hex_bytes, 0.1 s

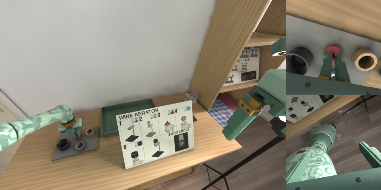R 225 183 116, 0 100 1, 100 0 1, 110. L -415 623 375, -1 100 -1, 94 2 33, 9. Base. Camera 666, 0 62 78, 100 0 0

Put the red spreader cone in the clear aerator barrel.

80080080080080080000080780C74A800800800F29800800800
